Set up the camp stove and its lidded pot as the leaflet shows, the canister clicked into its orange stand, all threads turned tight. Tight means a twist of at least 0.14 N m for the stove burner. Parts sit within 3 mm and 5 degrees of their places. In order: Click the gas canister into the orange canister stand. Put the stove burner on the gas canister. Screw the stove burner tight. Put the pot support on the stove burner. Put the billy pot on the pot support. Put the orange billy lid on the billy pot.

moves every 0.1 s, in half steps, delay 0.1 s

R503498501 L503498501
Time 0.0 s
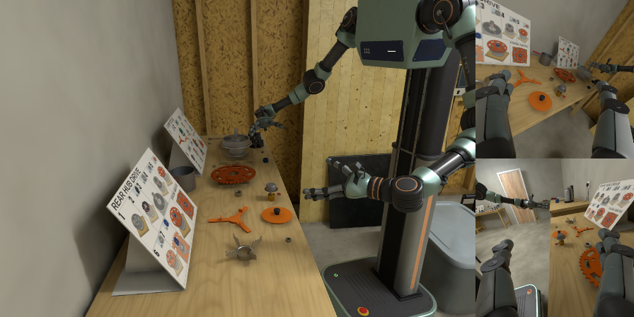C521 R531598593500507400401512501126t500425646i512574647m488574647e594550630 L557598454426507567560462570126t500575645i512426647m488426647e665557444

R501498516509504499500
R501498542522508498500
R503498567534514497500
R501498587543518496500
R502498596549520495500 L503498501
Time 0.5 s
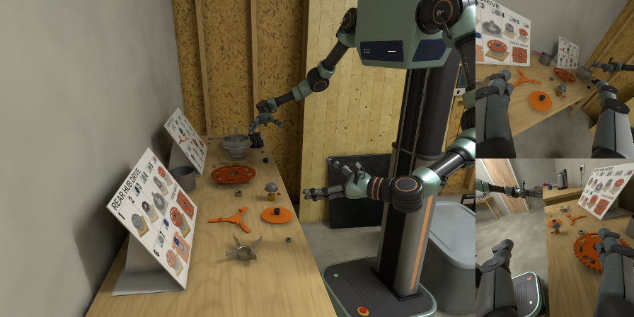C521 R530599603493526404401513511126t500425646i512574647m488574647e601549638 L557598454426507567560462570126t500575645i512426647m488426647e666557444

R500496593552520495500
R499496591552520495500
R499496595552522495500
R503496593548522498500
R506494594546520497500
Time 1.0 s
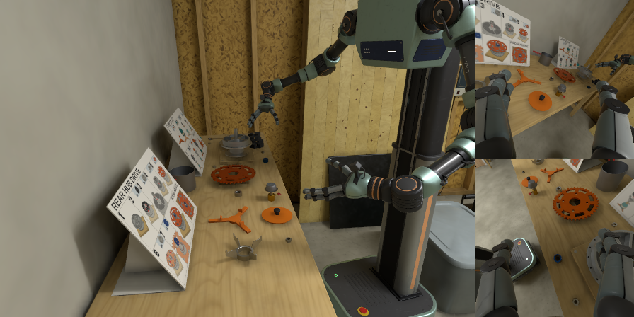C521 R530599632478570432407506536126t500425646i512574647m488574647e616528664 L557598454426507567560462570126t500575645i512426647m488426647e665557444

R505496582534514497500
R503498564519508500500
R500498540510504501500
R501498516
R502498503500500500500
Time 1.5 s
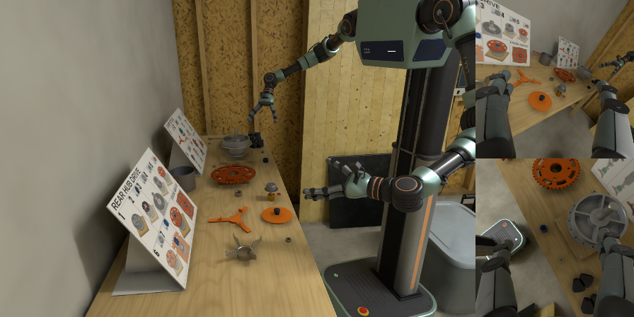C521 R530599647474581447410500544126t500425646i512574647m488574647e616517669 L557598454426507567560462570126t500575645i512426647m488426647e665557444

hold
hold
B501498501
B502492503
B504483505
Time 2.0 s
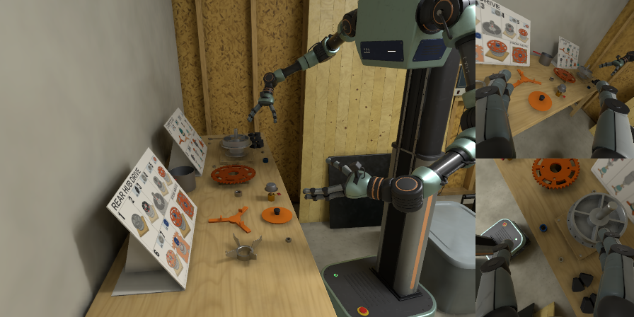C521 R530599647475581447410500543126t500425646i512574647m488574647e615517670 L557598454426507566560462571126t500575645i512426647m488426647e665557445

R499500503 B506475508
B509467510
B511459513
B513452515
B514447517
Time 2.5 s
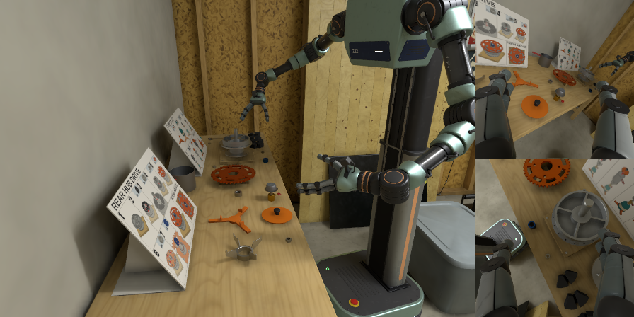C521 R518599657476581446408500540126t500425646i512574647m488574647e605517681 L553598465423507564557462573126t500575645i512426647m488426647e661557457

B515444518
B517439519
B518434521
B518433521
B519432522
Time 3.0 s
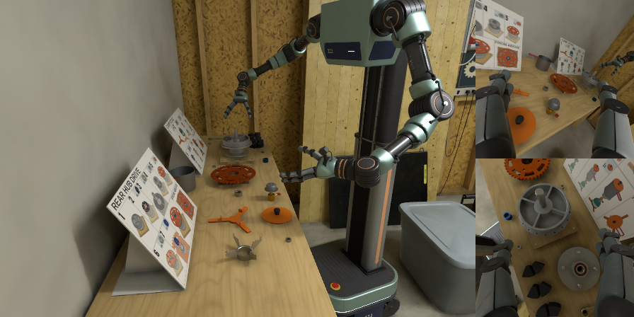C521 R494599676480581445406500533126t500425646i512574647m488574647e580517705 L542598488419507558552462577126t500575645i512426647m488426647e652557486

B519432522
B519432522
B518433521
B518435521
B516439520
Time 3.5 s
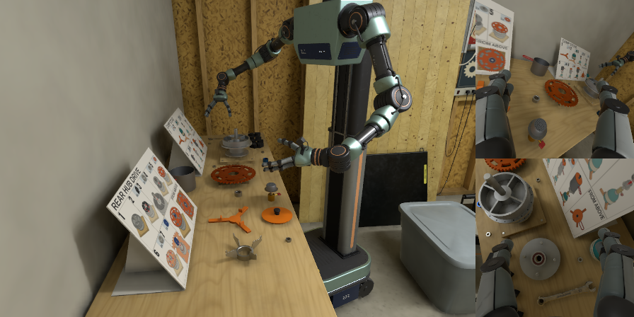C521 R465600696485581443403500526126t500425646i512574647m488574647e548517731 L528598512415507551545462581126t500575645i512426647m488426647e638557519

B515443518
B513450515
B512457514
B510463512
B508471510
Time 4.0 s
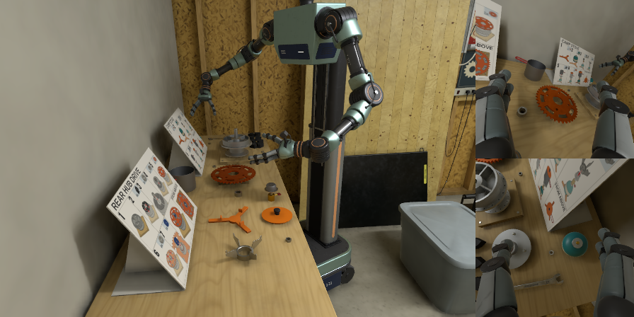C521 R442600709489581442402500520126t500425646i512574647m488574647e522517751 L517598529411507546540462583126t500575645i512426647m488426647e625557544

B506479507
B504486504
hold
hold
hold
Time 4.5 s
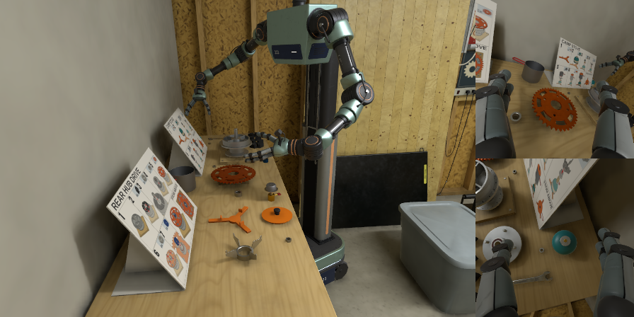C521 R435600712490581442402500518126t500425646i512574647m488574647e512516757 L513598534411507544539462584126t500575645i512426647m488426647e620557552

hold
hold
hold
R493518500500512500500
R485536495500528500500
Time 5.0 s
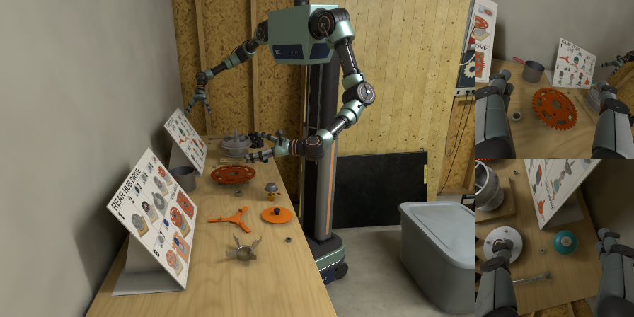C521 R435600712489581442402500519126t500425646i512574647m488574647e513517756 L513598534411507545539462584126t500575645i512426647m488426647e620557552

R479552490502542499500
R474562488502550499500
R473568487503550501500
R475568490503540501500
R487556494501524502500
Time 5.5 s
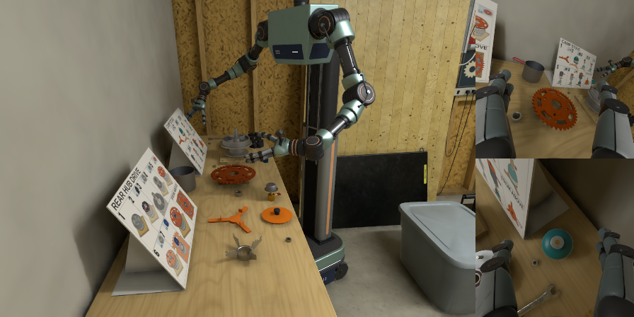C521 R428616710469582452417501555126t500425646i512574647m488574647e517532750 L513598534411507545539462584126t500575645i512426647m488426647e620557552

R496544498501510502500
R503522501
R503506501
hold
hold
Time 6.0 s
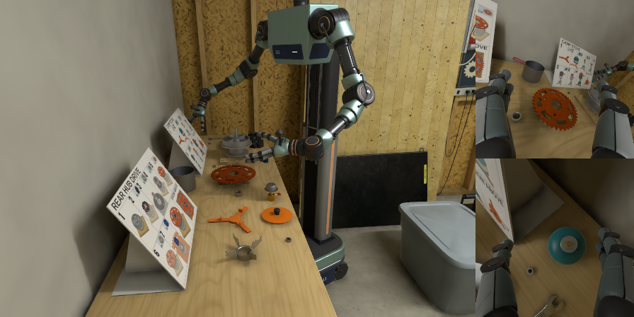C521 R427624709465582454421500561126t500425646i512574647m488574647e518540743 L513598534411507545539462584126t500575645i512426647m488426647e620557552

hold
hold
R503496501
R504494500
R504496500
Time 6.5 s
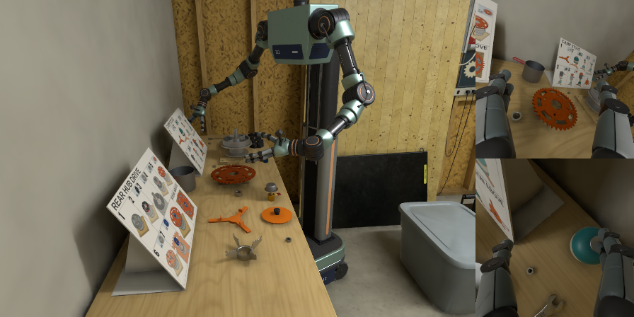C521 R427624709465582454421500561126t500425646i512574647m488574647e518540743 L513598534411507545539462584126t500575645i512426647m488426647e620557552

hold
hold
R497486518505516492500
R496472538510532486500
R494464549513542487500
R491464549511546491500
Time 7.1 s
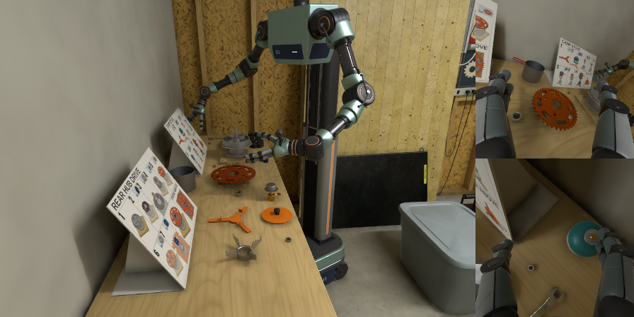C521 R426621713464585461428502569126t500425646i512574647m488574647e518537746 L513598533411507545539462584126t500575645i512426647m488426647e620557552

R483478532506552494500
R471492514503556498500
R463500502502562503500
R460502500500564507500
R459504503498564515500
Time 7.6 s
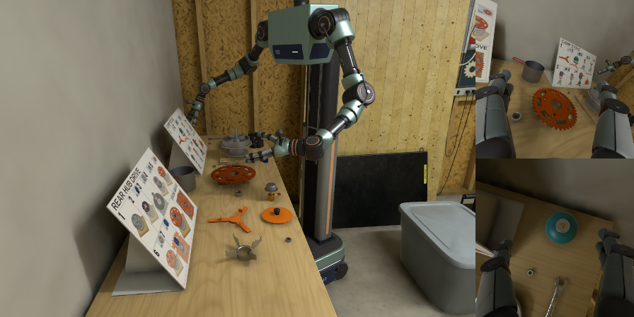C521 R420617721456588486469500595126t500425646i512574647m488574647e517535747 L513598534411507544539462584126t500575645i512426647m488426647e620557552

R463508505499560520500
R474524505498544515500
R488536500499522510500
R497528499500510504500
hold
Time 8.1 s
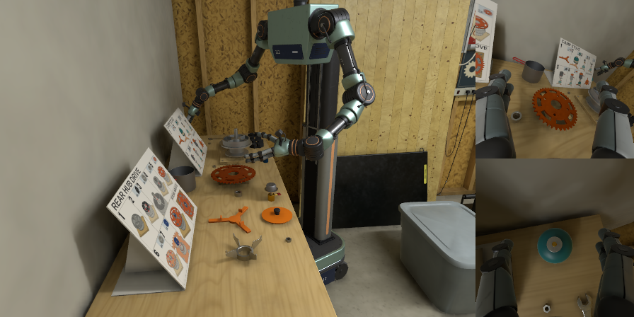C521 R411622722444582507512500599126t500425646i512574647m488574647e517546735 L513598534411507545539462584126t500575645i512426647m488426647e620557552

hold
hold
hold
R502514499t500504500i500496500m500496500
R502534499501498502500t500505500i500495500m500495500
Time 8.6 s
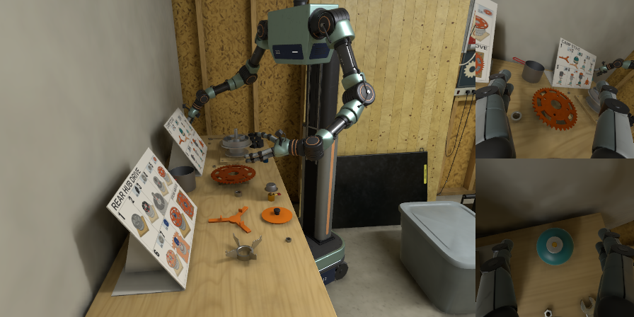C521 R411624722443582508514500599126t500425646i512574647m488574647e517548733 L513598534411507545539462584126t500575645i512426647m488426647e620557552

R503544498t500505500
R504546500t500504500i500496500m500496500
R504546500t500503500i500496500m500496500
R503546501t500503500i500496500m500496500
R503542501t500503500i500496500m500496500
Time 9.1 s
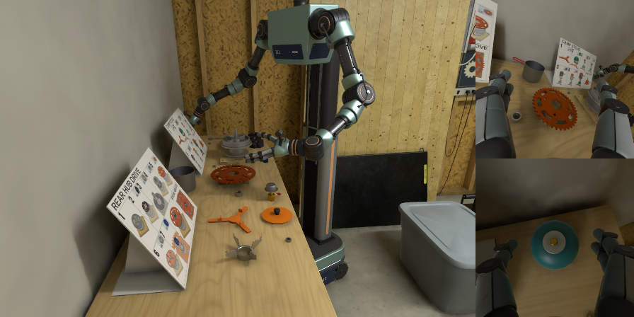C521 R411636722443582507513500599116t500433646i512566647m488565647e515552726 L513598533411507545539462584126t500575645i512426647m488426647e620557552

R503532501t500503500i500496500m500496500
R503516501t500503500i500496500m500496500
Rt500503500i500496500m500496500
Rt500503500i500496500m500496500
Rt500503500i500496500m500496500
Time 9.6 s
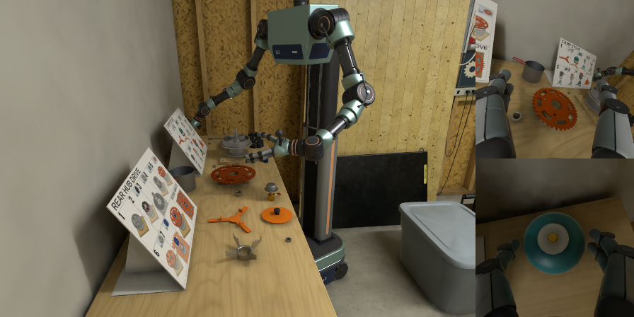C521 R411642722443582508513500599105t500438646i512560647m488560647e513553721 L513598533411507545539462584126t500575645i512426647m488426647e620557552

Rt500503500i500496500m500496500
R500498500502498499500t500503500i500496500m500496500
Rt500503500i500496500m500496500
R502498499500500500500t500503500i500496500m500496500
Rt500503500i500496500m500496500
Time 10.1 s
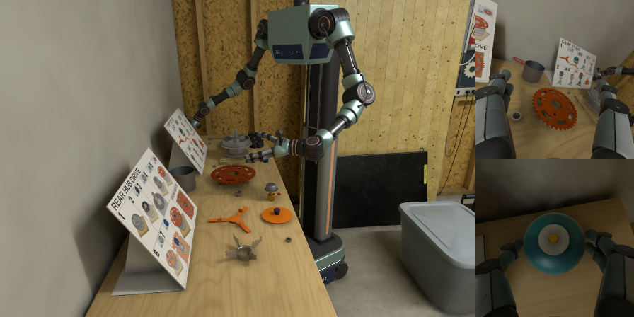C521 R411642722443582508512499599095t500442646i512554647m488554647e512553720 L513598533411507545539462584126t500575645i512426647m488426647e620557552

Rt500504500i500496500m500496500
Ri500496500m500496500
Rt500504500i500496500m500496500
Rt500504500i500501500m500501500
Rt500505500i500496500m500496500
Rt500518499i500486499m500486499
Rt500531497i500475498m500475498
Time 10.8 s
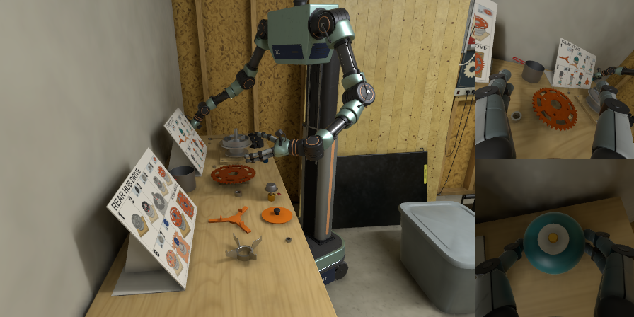C521 R411642722443582508513499599086t500447646i512550647m488550647e512553720 L513598533411507545539462584126t500575645i512426647m488426647e620557552

Rt500535495i500472497m500472497
Rt500537493i500470496m500470496
Ri500471496
hold
Rt500536494
R501492502
R503470501
R506444501500498500500
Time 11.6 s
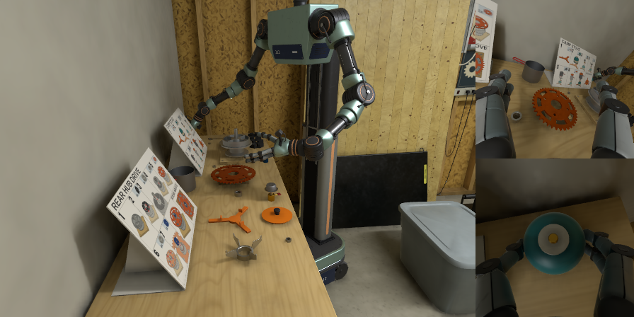C521 R411642722443582508513499599082t500449645i512548647m488548646e512553721 L513598533411507545539462584126t500575645i512426647m488426647e620557552

R518422498498494501500
R537408491498490501500
R567416478500482500500
R590432466500476500500
R600442455500476500500
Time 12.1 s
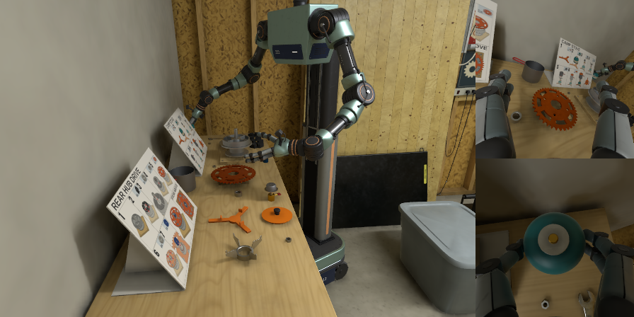C521 R419623720442582503505499600082t500449645i512548647m488548646e523545740 L513598534411507545539462584126t500575645i512426647m488426647e620557552

R596446446497476499500
R593448433497478499500
R584452427499480498500
R572456420500482500500
R561460421500486500500
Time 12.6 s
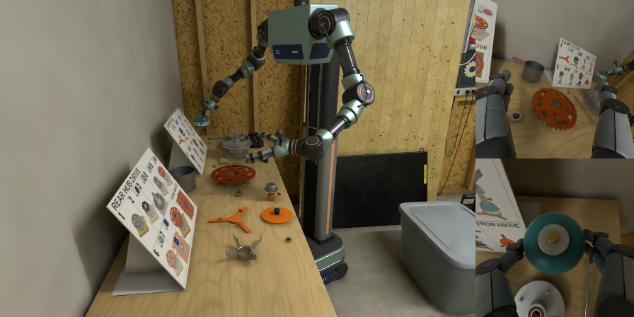C521 R443610704443582491485500599082t500449645i512548647m488548646e531529756 L513598534411507545539462584126t500575645i512426647m488426647e620557552

R549466435500492500500
R534472457500496500500
R519484478
R507494493
hold
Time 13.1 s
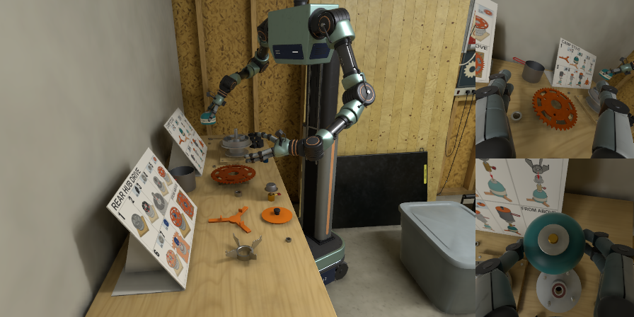C521 R454602689444582488478499597082t500449645i512548647m488548646e537533754 L513598533411507545539462584126t500575645i512426647m488426647e620557552

hold
R503496501
B501504501
B504509503
B507516505
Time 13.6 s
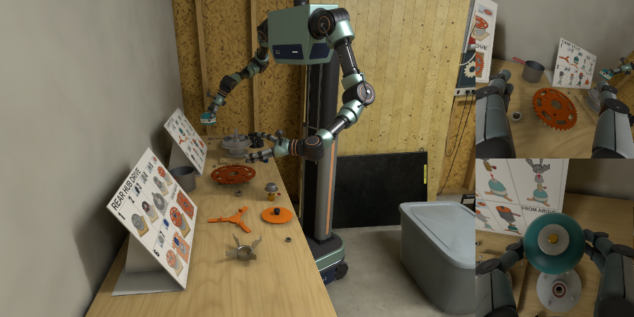C521 R454602689444582487477500597082t500449645i512548647m488548646e537533754 L513598533411507544539462584126t500575645i512426647m488426647e620557552

R503496493500500500500 B510523507
B513530509
B516536511
B518542513
B520547515
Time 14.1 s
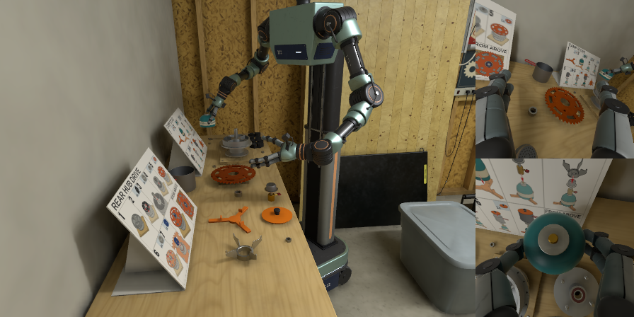C521 R454602671445582485475500597082t500449645i512548647m488548646e535533738 L518598517409507542536462585126t500575645i512426647m488426647e624557539

B522550516
B524556518
B525559518
B527563520
B527564520
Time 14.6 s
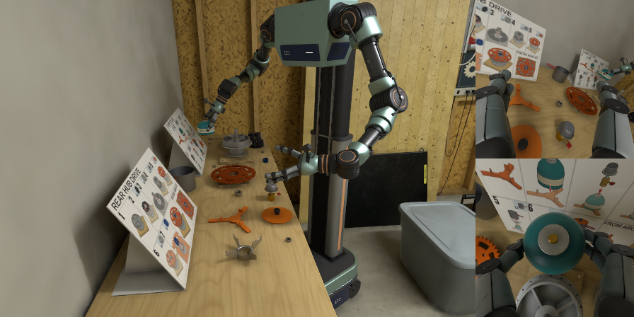C521 R456602628446582482468500595082t500449645i512548647m488548646e532533697 L530598479407507536530462587126t500575645i512426647m488426647e636557504

B528568521
B528568521
B529568521
B529567521
B528566521
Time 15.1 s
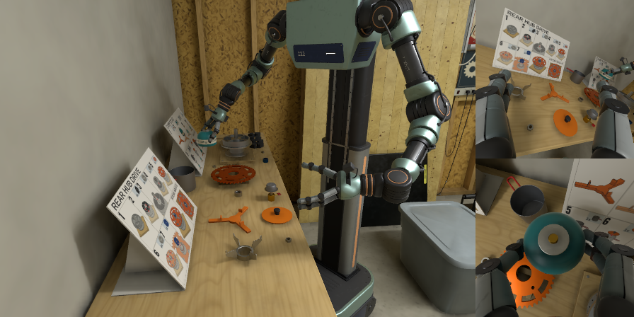C521 R461602583447582478462500592082t500449645i512548647m488548646e532533662 L546598440405507529524462589126t500575645i512426647m488426647e648557476

B526563520
B526563519
B525559518
B524555517
B521549516
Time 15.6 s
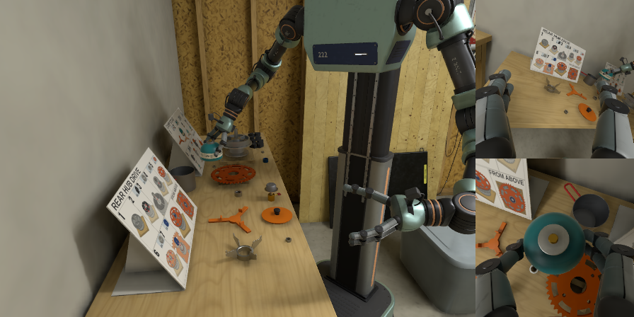C521 R470602537449582474455500589082t500449645i512548647m488548646e535533621 L565598400403507522518462591126t500575645i512426647m488426647e665557444

B519545514
B517541513
B515535511
B512528509
B510521507
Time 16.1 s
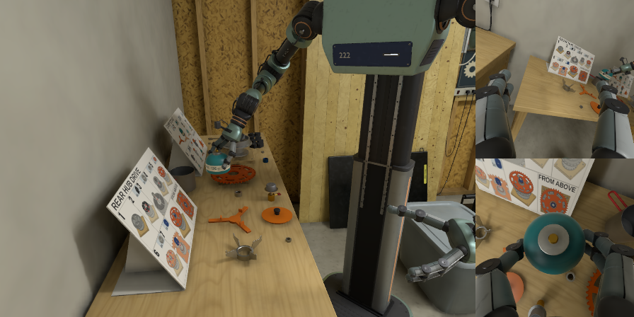C521 R479602506450582472450500587082t500449645i512548647m488548646e539533593 L580598374402507517513462592126t500575645i512426647m488426647e677557423

B507515505
B504508502
hold
hold
hold
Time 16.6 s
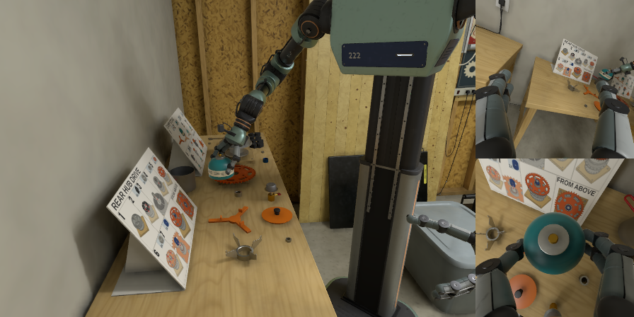C521 R481602496451582471449500586082t500449645i512548647m488548646e540533584 L585598366401507515512462592126t500575645i512426647m488426647e681557417

hold
hold
L503500498
hold
hold
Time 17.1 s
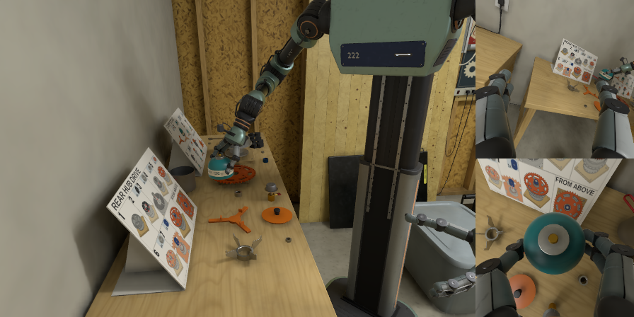C521 R481602497451582471449500586082t500449645i512548647m488548646e540533584 L585598367401507515512462592126t500575645i512426647m488426647e681557417

hold
R510520494
R519546481500498500500
R528566470
R535574461
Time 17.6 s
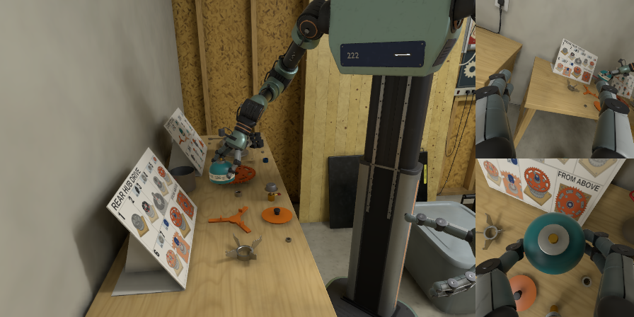C521 R483609494451582470448500586082t500449645i512548647m488548646e553546576 L584598367401507515512462592126t500575645i512426647m488426647e681557417

R535584458500496500500
R535590458
R527578471
R515562486
R503534498
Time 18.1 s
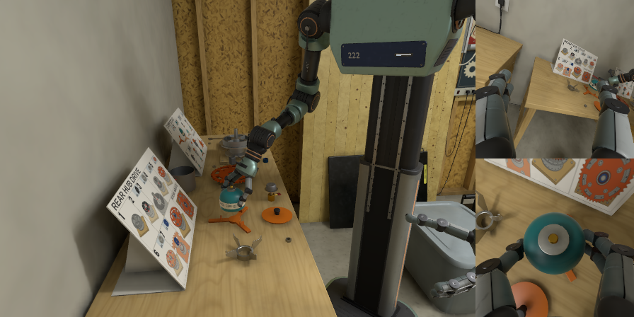C521 R491630484452582470447500585082t500449645i512548647m488548646e569559559 L585598367401507515512462592126t500575645i512426647m488426647e681557417

R502510503
hold
hold
hold
hold
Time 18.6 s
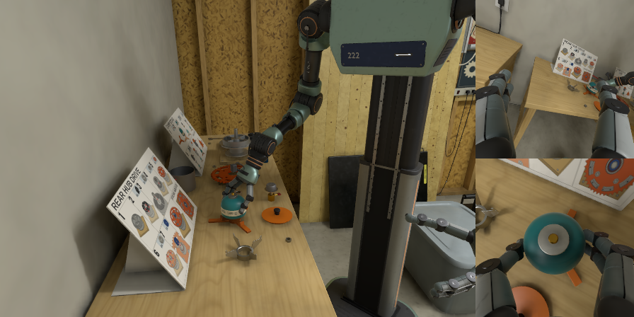C521 R491634484452582470447500585082t500449645i512548647m488548646e570560557 L585598367401507515512462592126t500575645i512426647m488426647e681557417

R501498502
R499498503
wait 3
R501498502
R502502503
R502506503
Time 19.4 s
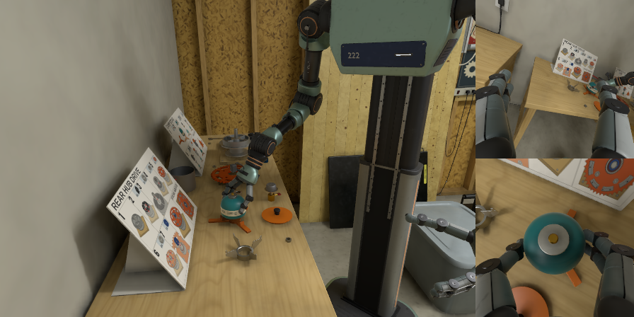C521 R491635484452582470447500585082t500449645i512548647m488548646e570560557 L585598367401507515512462592126t500575645i512426647m488426647e681557417

R504506502
R503506501
R501506502
R501508502
R501508502
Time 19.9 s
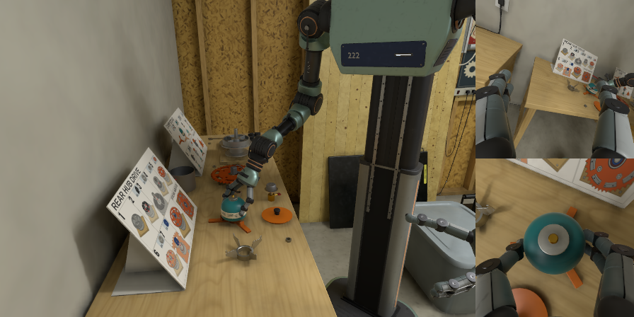C521 R491637484452582470447500585082t500449645i512548647m488548646e570560556 L585598367401507515512462592126t500575645i512426647m488426647e681557417

R501510502
R501510502
R502508503
R501508502
R501508502
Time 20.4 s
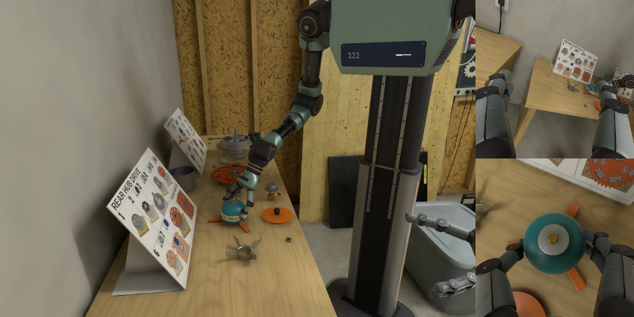C521 R491640484452582469447500585082t500449645i512548646m488548646e570561554 L585598367401507515512462592126t500575645i512426647m488426647e681557417

R502512503
R502516503500500500500
R502520503
R502524503
R502528503
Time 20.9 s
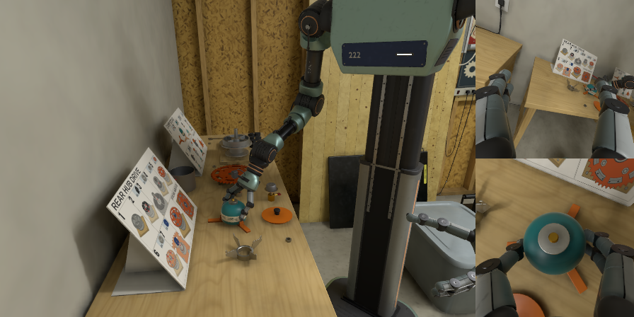C521 R491641484450581469447500585082t500450645i512549646m488549646e570561554 L585598367401507515512462592126t500575645i512426647m488426647e681557417

R503534505
R496500500500500500500
hold
hold
L501498502
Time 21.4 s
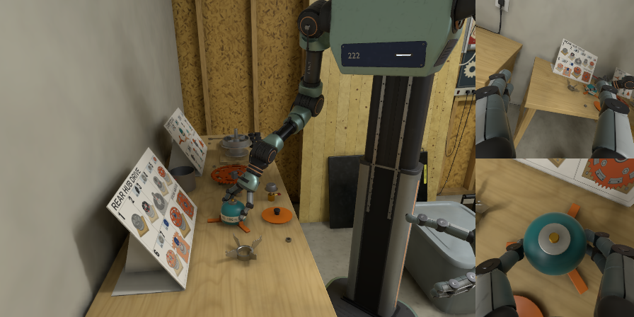C521 R490641484450581469447499585082t500450645i512549646m488549646e571561554 L585598367401507515512462592126t500575645i512426647m488426647e681557417

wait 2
Rt500530496i500475498m500475498
R501500502t500513500i500489500m500489500
Rt500499500i500501500m500501500
Rt500498500i500502500m500502500
Rt500498500i500503500m500503500
Rt500497500i500504500m500503500
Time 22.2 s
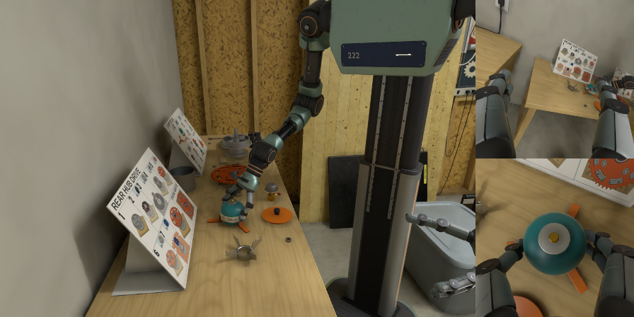C521 R490641484450581469447499585087t500447645i512551646m488551646e571561554 L585598367401507515512462592126t500575645i512426647m488426647e681557417

Rt500490500i500509500m500509500
R501496502t500484500i500516500m500516500
R501476502i500514500m500514500
R501452502t500492500
R501436502m500503500
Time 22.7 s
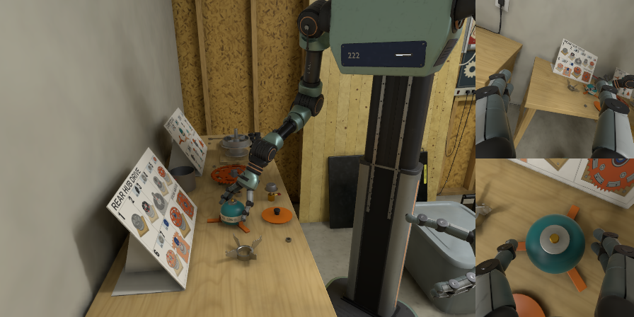C521 R490636484450581469447500585120t500431645i512568646m488568646e571560556 L585598367401507515512462592126t500575645i512426647m488426647e681557417

R501436502
R501460502
R501484502
hold
hold
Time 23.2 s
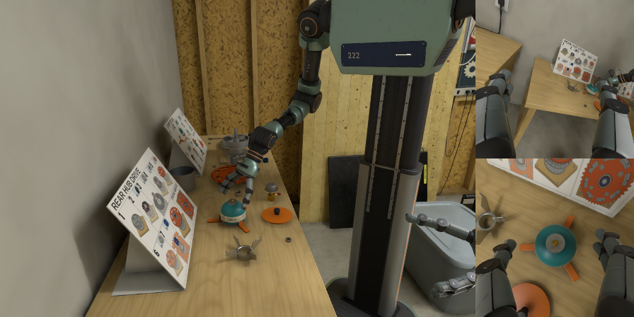C521 R490627484450581469446499584122t500430645i512569646m488569646e570559560 L585598367401507515512462592126t500575645i512426647m488426647e681557417

R509496506514480503500t500505500i500495500m500495500
R520492513528458506500t500513500i500487500m500487500
R530484517536444508500i500488500m500487500
R537480517537438510500t500508500i500488500m500488500
R543474515537430510500t500505500i500488500m500487500
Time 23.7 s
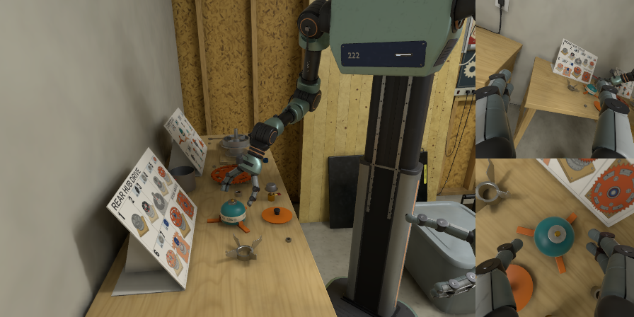C521 R495625486456585471424482562098t500442646i512557646m488557646e570558562 L585598367401507515512462592126t500575645i512426647m488426647e681557417

R547470515539424508500t500504500i500488500m500487500
R545472519539422508500t500505500i500489500m500489500
R541476523539420508500t500507500i500495500m500495500
R535480525538418507500t500509500i500496500m500497500
R530486528536416508500t500510500
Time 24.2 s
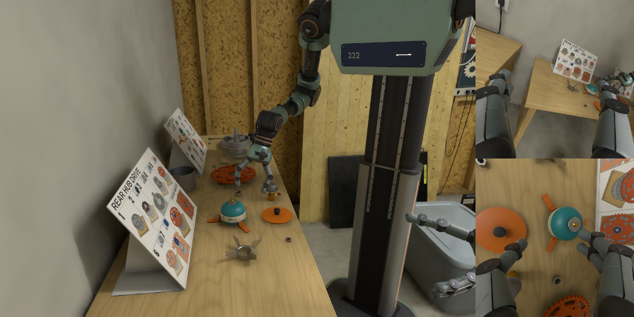C521 R507619491468592475407465489076t500450646i512543647m488542646e571554568 L585598367401507515512462592126t500575645i512426647m488426647e681557417

R522492531533418507500t500505500i500493500m500493500
R522496534532416506500t500499500i500499500m500499500
R520498535532416506500t500504500i500497500m500497500
R521498536531414504500t500502500i500502500m500503500
R523498535527414502500m500502500
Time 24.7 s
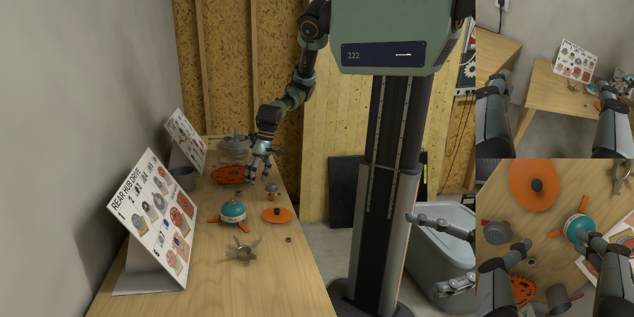C521 R514617500480597485453477415064t500458646i512539647m488539646e567548576 L585598367401507515512462592126t500575645i512426647m488426647e681557417

R523500535526414500500
R522500534522414498500
R524500534521414496500
R525500536518414495500
R528502537516414495500
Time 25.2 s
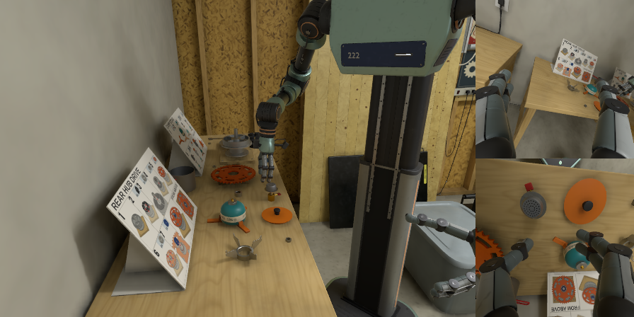C521 R520618508490599493522495403066t500458646i512541647m488540646e563544581 L585598367401507515512462592126t500575645i512426647m488426647e681557417

R530510540513416491500
R528518539512424490500
R521530529507446493500
R514536517504466495500
R508526509503484498500
